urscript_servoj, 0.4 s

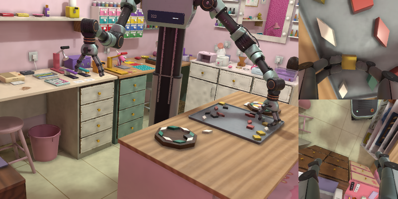R joints 29 7 85 7 -114 -91, 552 -282 242, 0 0 -100, 0 100 0, 126, tips 0 -75 146, 12 74 147, -12 74 147. L joints -7 50 44 65 -57 9, 253 674 15, 0 0 -100, -65 -76 0, 29, tips 0 25 130, 12 -21 131, -12 -21 131. Torso joints 931. Base. Camera 1883 419 629, -91 -25 -33, -29 95 8
servoj([0.5038, 0.1201, 1.4836, 0.1146, -1.9879, -1.5835]) # right
rq_move(0) # right
set_thumb([0.000, -0.075, 0.146]) # right
set_index([0.012, 0.074, 0.147]) # right
set_middle([-0.012, 0.074, 0.147]) # right
servoj([-0.1283, 0.8745, 0.7728, 1.1395, -0.9895, 0.1533]) # left
rq_move(197) # left
set_thumb([0.000, 0.025, 0.130]) # left
set_index([0.012, -0.021, 0.131]) # left
set_middle([-0.012, -0.021, 0.131]) # left
set_torso([0.931])
set_base([0.000, 0.000, 0.0000])

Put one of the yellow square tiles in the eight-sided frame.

servoj([-0.1474, 0.8855, 0.7983, 1.1490, -0.9932, 0.1693]) # left
rq_move(231) # left
set_thumb([0.000, 0.019, 0.127]) # left
set_index([0.012, -0.015, 0.129]) # left
set_middle([-0.012, -0.015, 0.129]) # left
set_base([0.000, 0.000, 0.0001])
